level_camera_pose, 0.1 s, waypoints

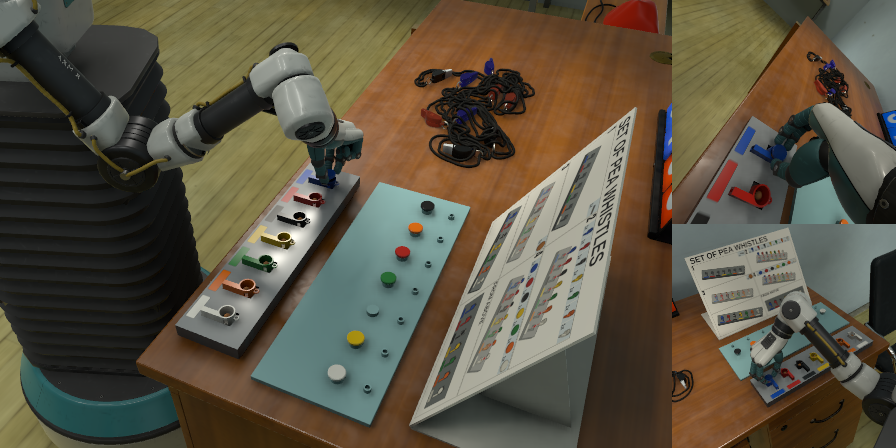R -11 649 873, 2 100 5, 42 -5 91, 18, tips 15 30 124, 23 63 125, 6 63 125, -10 41 61, -21 40 55. Camera 701, 0 66 75, 100 0 0
R497662468502600505542495591018t500500500i500500500m500500500r500500500l500500500

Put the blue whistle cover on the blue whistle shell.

R498663469503600505543495590005t500503499i500498499m500498499r501499501
